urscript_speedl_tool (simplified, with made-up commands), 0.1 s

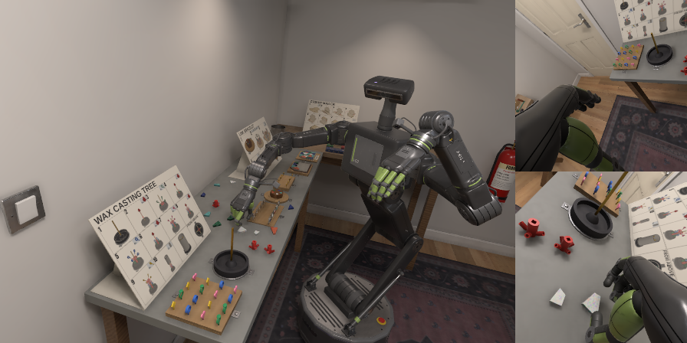R -8 698 1069, 0 100 0, -53 0 -85, 25, tips 17 19 107, 16 75 107, 6 44 74, -10 40 66, -21 39 60. L 391 377 782, -1 100 -1, 89 1 46, 96, tips 15 12 123, 21 -106 124, 4 -106 125, -13 -107 122, -28 -104 102. Base. Camera 736, 3 40 92, 100 -7 0

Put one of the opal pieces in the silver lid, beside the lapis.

right: speedl(in_tool([-0.006, 0.001, 0.069, 0.03, -0.01, 0.19]), a=5)
right: rq_move(188)
right: set_thumb([0.000, 0.000, 0.000])
right: set_index([0.000, 0.000, 0.000])
right: set_middle([0.000, 0.000, 0.000])
right: set_ring([0.000, 0.000, 0.000])
right: set_little([0.000, 0.000, 0.000])
left: speedl(in_tool([0.000, 0.000, 0.000, 0.00, 0.00, 0.00]), a=5)
left: rq_move(0)
left: set_thumb([0.000, 0.000, 0.000])
left: set_index([0.000, 0.000, 0.000])
left: set_middle([0.000, 0.000, 0.000])
left: set_ring([0.000, 0.000, 0.000])
left: set_little([0.000, 0.000, 0.000])
set_base([0.000, 0.000, 0.00])
